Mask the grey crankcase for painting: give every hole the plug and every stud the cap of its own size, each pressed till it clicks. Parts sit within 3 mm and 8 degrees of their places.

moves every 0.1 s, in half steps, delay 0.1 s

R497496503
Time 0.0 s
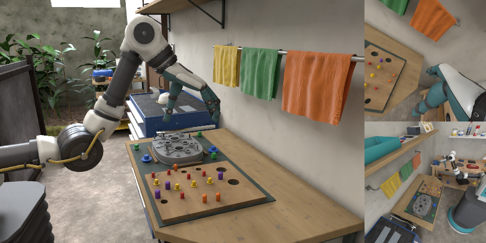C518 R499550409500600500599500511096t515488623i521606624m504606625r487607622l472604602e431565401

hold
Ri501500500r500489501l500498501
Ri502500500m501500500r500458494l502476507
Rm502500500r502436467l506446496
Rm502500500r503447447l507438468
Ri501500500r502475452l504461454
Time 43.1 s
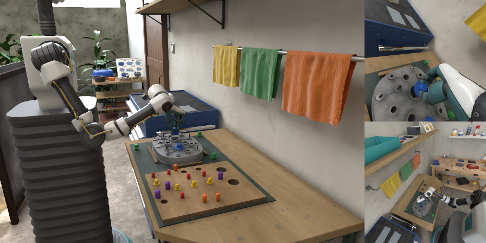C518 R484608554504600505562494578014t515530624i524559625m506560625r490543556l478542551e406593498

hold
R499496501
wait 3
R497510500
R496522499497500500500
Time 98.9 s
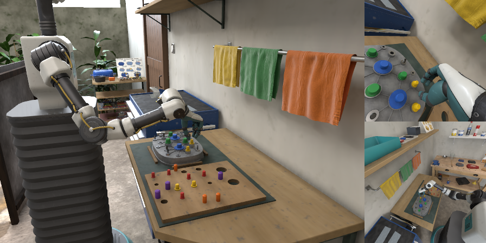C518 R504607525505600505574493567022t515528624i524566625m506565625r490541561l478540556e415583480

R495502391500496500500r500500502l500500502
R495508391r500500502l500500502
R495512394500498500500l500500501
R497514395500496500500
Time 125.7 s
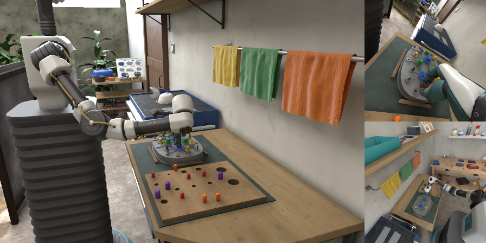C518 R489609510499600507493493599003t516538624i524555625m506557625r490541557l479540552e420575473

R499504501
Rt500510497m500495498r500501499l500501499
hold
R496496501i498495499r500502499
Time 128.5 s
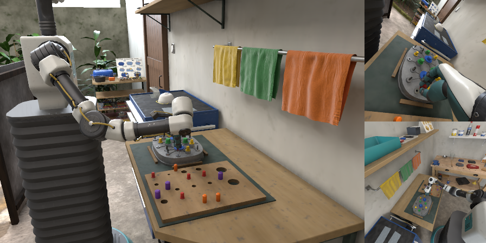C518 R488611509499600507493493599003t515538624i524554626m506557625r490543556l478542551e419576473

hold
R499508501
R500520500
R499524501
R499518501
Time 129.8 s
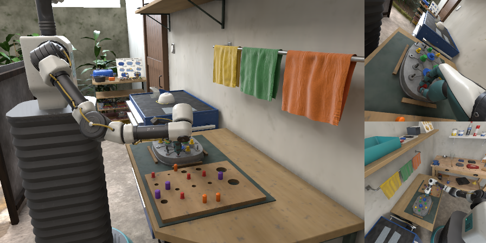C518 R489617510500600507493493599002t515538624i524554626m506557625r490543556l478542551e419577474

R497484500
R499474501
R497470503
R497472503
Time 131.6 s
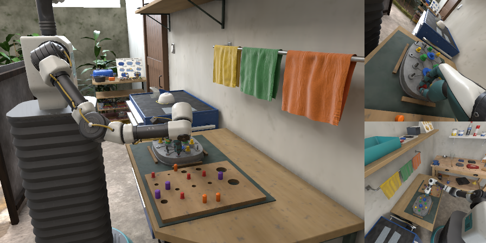C518 R489617509502600506493494600003t515538624i524554626m506557625r490543556l478542551e418577474

R496510501
R497512500
hold
hold
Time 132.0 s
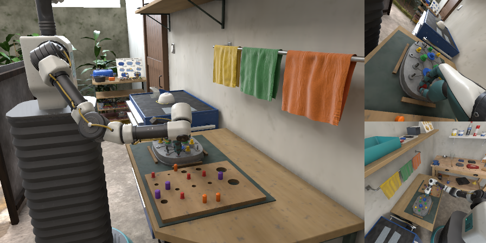C518 R489617510502600506492494600003t515538624i524554626m506557625r490543556l478542551e418578474

R497502500
R497494500
R497486500
R499476501
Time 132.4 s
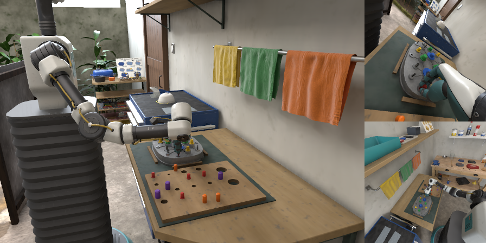C518 R489617509502600506493494600003t515538624i524554626m506557625r490543556l478542551e418578474

R497470503
R497472503
R496478501
R499486501
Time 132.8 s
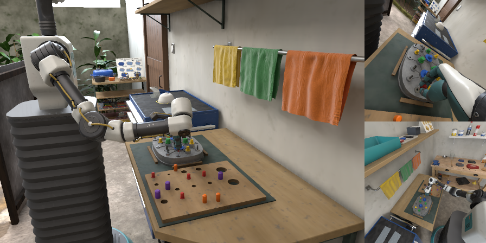C518 R489612509502600506493494600003t515538624i524554626m506557625r490543556l478542551e418577473

R499492501
hold
hold
R496508504
R496520507
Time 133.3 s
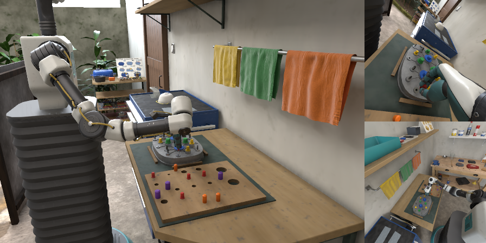C518 R489611509502600506493494600003t515538624i524554626m506557625r490543556l478542551e419576473

R496524504
R497520503
R497516503
R497514503
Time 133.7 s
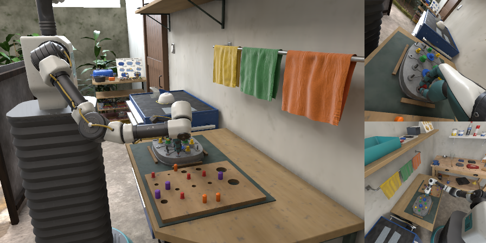C518 R489617510502600506493494600003t515538624i524554626m506557625r490543556l478542551e418578474

R497508500
R497506500
hold
hold
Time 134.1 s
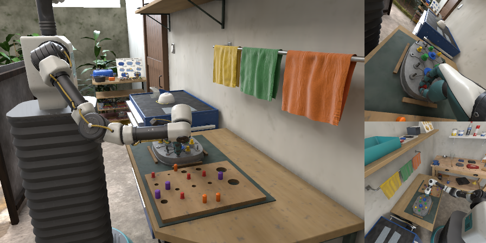C518 R489619510502600506493494600003t515537624i524554626m506557625r490543556l478542551e417578474

hold
R496504501t500514495i499494497m500492495
R497512500t500515494
R497520500t500516494
R497526497t500515495m499492497
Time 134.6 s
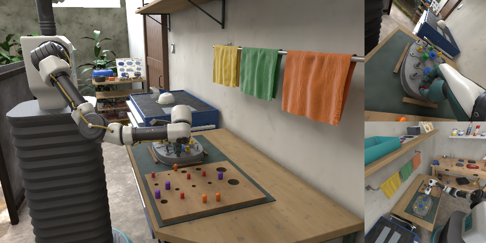C518 R489619510502600506493494600002t515537624i524553625m506556624r490543556l478542551e417578474

R497532497
R497538497t502517494i498494498m499493499
R499538496
hold
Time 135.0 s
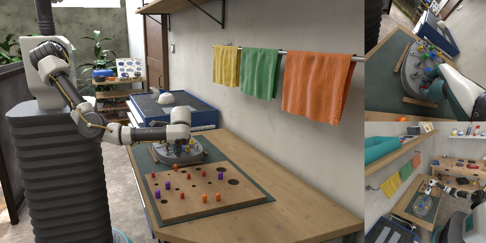C518 R488620510503600507492493599002t514537624i524552624m506556623r490543556l478542551e417578475

hold
R499522499t502515495i499495498m500495500
R499506501t501511497i499497499m501496501
R497494503t501506498i499499499m501498501r499500499
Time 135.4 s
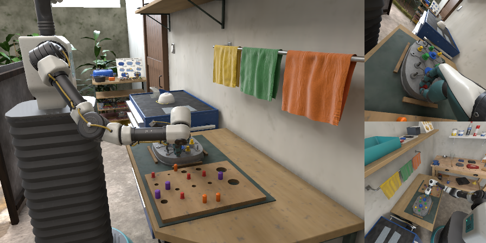C518 R488620510503600507492493599002t515538624i524552625m505556623r490543556l478542551e418578475

R497486503t500502499i499501500m501500501r499499501l500500501
R496486504r500498503l501499503
R496486504t500502500m500499500r500498505l501499504
hold
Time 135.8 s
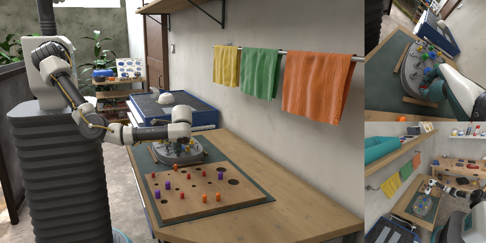C518 R489619510501600506493494600005t515537624i524555625m506558625r490542557l478541552e417578474

Rr500500503l500499503
hold
hold
R499494501t500503499i500499500
R497492503t500501500m500499500
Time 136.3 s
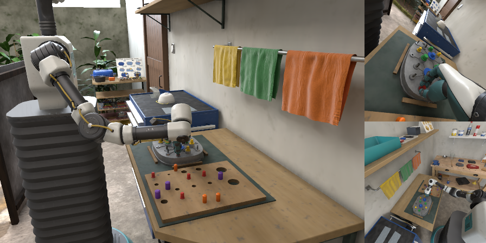C518 R488618510502600506493494600006t515536625i523555625m506558626r490541561l478540556e417578474

R497482503500502500500t500499500i500501500m500501500l500500499
R497472497500506500500t500497500i500503500m500504500
R506466475500508500500t500495500i500506500m500506500
R513470448500510500500t500493500i500509500m500506500r500500502l501500502
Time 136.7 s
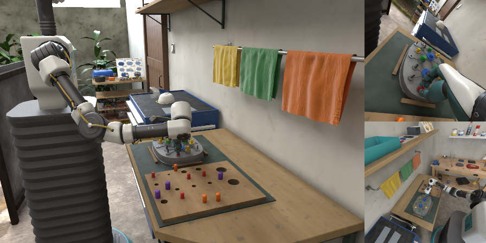C518 R489615510502600506495494600008t515534625i523555625m506559626r490541561l478540555e417578473

R521482419500512500500t500495500r500499503
R525500404501514501500t500498499
R525510401501514501500r500499503l500500502
R524514405500514500500
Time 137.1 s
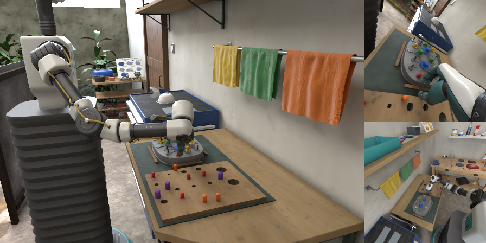C518 R493612495502600506503493600021t515528625i523564625m506565626r490541564l479540557e419572467

R520514421500512500500
R515512439499510501500l500500501
R510508459499508501500
R506504475500506500500
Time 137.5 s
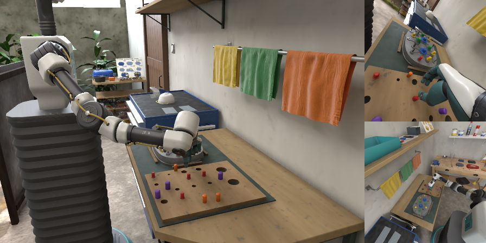C518 R498616477501600507512493599021t515529624i523564625m506565626r490540566l478540559e423565464

R501504487499504499500
R497504497
hold
Rl501499500
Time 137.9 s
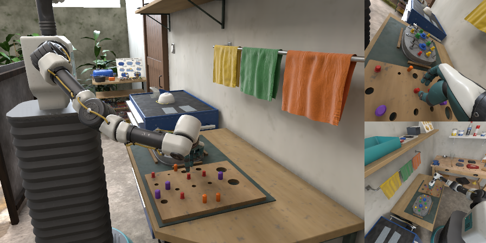C518 R499617474501600507515493599021t515529624i523564625m506565626r490540566l478540559e424563464

R497496503
hold
R497498503
R497508503
R497520503
R497526503
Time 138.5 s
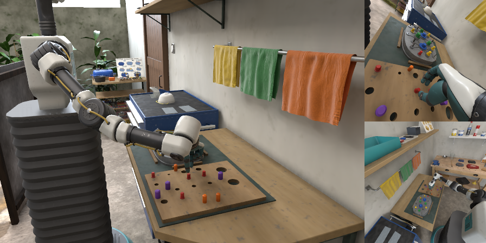C518 R499619474501600507515493599021t515529624i523564625m506565626r490540566l479539559e424564465

R497526503
R497520503
R497514503t500504500i500496500m500494499
R497506500
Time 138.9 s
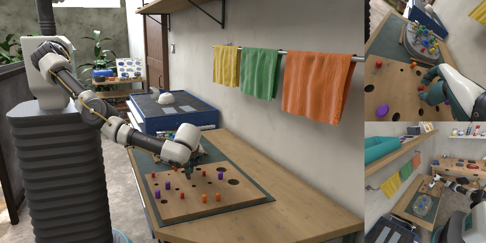C518 R499624474501600507515493599021t515529624i523564625m506565626r490540566l479539559e426564466

R496502501t500504500i500496500m500495500
Rt500504500i500496500m500496500
Ri500496500m500496500
Rt500504500i500495500m500495500
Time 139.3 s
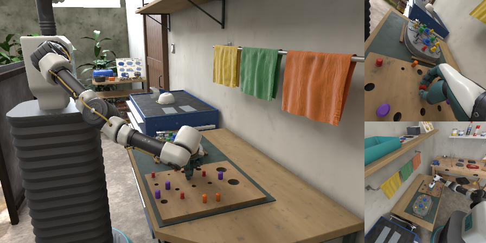C518 R499626474501600507515493599011t515533624i523560625m506559625r490540566l479539559e426564467

Rt500504500i500495500m500495500
Rt500499500i500495500m500501500
Rt500503499i500499499m500499499
Rt501508498i499498499m499497498r500500499l500501499
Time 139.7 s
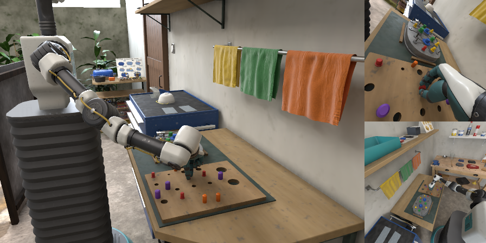C518 R499626474501600507515493599007t515534625i524555626m507556626r490540566l479539559e426564467

Rt501511497m499495498r500500497l500500497
Rt501508498m500496499
Ri499496498m500496498r500500497l501500497
Rr500500497l501501498
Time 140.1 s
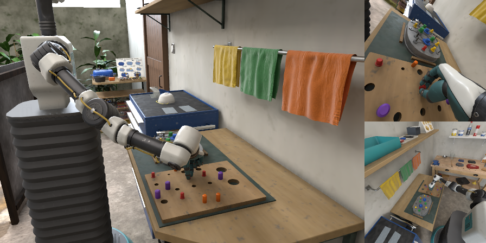C518 R499626474501600507515493599005t515536624i523556626m506555625r490540564l479539557e426564467

Rl501501498
R496490501r500500497l500500498
R496480501
R492468511m500497499r500501497l500500498
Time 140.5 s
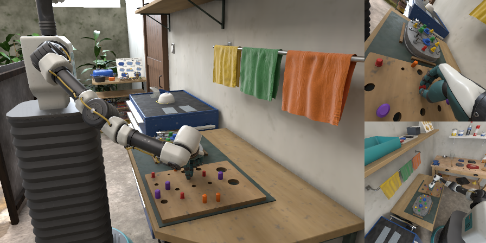C518 R499626474501600507515493599004t515536624i523556625m506555625r490540561l479540554e426564467

R482458530
R468452552
R458452571
R451456584t501509497i499495499m500495498r499501499l500501499
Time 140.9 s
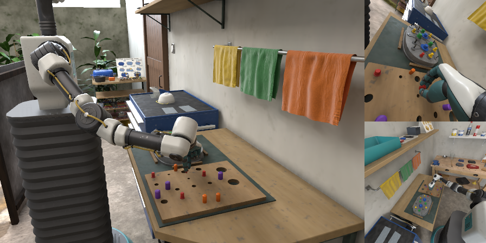C518 R496619479502600506515494599005t515536624i523556625m506555625r490541558l479540553e419568463

R448460589t501510497
R447466593i499494498r500501499
R447470596r500501499l500501499
R448476598
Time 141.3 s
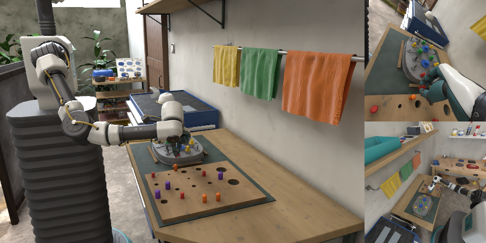C518 R485611497502600506515494599004t515536624i523556626m507555625r490542557l478541552e409574460

R447482596i499495498r500501499
R448488595
R449492591t500507498i499497499m499496499
R454496581
